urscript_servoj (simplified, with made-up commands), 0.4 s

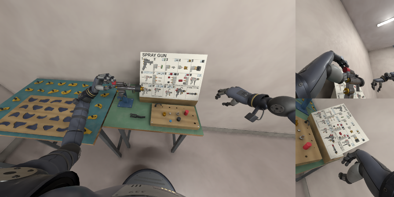R joints 52 85 -62 111 85 -24 -18, 545 -362 972, 41 1 -91, 72 60 34, 30, tips 15 24 125, 24 69 126, 6 69 125, -10 40 66, -22 39 59. L joints 20 25 8 76 143 -78 -53, 530 252 1050, 4 -100 1, -44 -3 -90, 12, tips 17 -32 124, 24 -58 125, 6 -60 126, -9 -41 58, -21 -41 52. Torso joints 684. Base. Camera 128 9 1394, 67 8 -74, 12 -99 0
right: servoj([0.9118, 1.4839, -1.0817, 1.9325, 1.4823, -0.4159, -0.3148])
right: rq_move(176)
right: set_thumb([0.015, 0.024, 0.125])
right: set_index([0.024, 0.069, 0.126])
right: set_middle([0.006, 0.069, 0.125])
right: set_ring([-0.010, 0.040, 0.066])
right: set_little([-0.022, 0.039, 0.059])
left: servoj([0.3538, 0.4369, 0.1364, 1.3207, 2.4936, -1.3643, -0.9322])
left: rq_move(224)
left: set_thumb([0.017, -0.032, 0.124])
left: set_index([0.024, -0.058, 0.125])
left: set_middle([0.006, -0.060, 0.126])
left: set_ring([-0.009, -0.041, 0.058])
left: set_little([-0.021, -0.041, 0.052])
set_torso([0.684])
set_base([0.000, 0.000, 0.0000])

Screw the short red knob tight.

right: servoj([0.9117, 1.4828, -1.0820, 1.9320, 1.4809, -0.4160, -0.3139])
right: rq_move(175)
right: set_index([0.023, 0.070, 0.126])
right: set_little([-0.021, 0.039, 0.060])
left: servoj([0.1628, 0.6752, 0.0394, 1.6179, 2.4368, -0.9112, -0.3089])
left: rq_move(208)
left: set_thumb([0.017, -0.029, 0.124])
left: set_index([0.024, -0.062, 0.125])
left: set_middle([0.006, -0.064, 0.126])
left: set_ring([-0.009, -0.041, 0.059])
left: set_little([-0.021, -0.041, 0.053])
set_base([0.000, 0.000, 0.0001])
